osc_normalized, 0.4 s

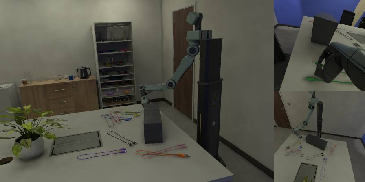R 397 314 788, -27 -23 -93, -65 76 0, 0, tips 23 43 129, 25 65 131, 8 54 76, -14 52 67. Base. Camera -1241 1668 1574, 78 -57 -26, -60 -80 -5

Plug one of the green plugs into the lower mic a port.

[0.004, -0.004, 0.242, 0.000, 0.000, 0.000, 1.00, 0.000, 0.000, 0.000, 0.000, 0.000, 0.000, 0.000, 0.000, 0.000, 0.000, 0.000, 0.000, 0.000, 0.000, 0.000]
